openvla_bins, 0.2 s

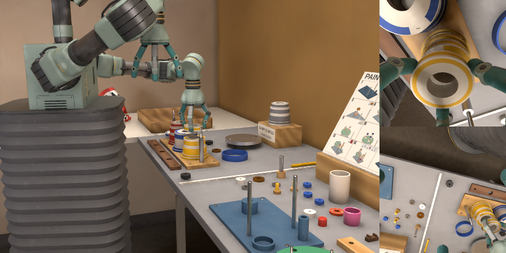R -102 -159 1237, 2 98 21, -4 -21 98, 142, tips 0 -82 147, 71 41 147, -71 41 147. L 14 -1 1595, 1 98 21, 95 -8 31, 66, tips 0 41 146, 36 -20 146, -35 -20 146. Base. Camera 473, -2 -98 -21

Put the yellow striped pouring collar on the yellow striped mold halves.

128 128 128 128 128 128 255 128 128 128 128 128 128 128 128 128 129 129 126 128 129 128 93 128 128 128 128 128 128 128 128 128 128 128 128
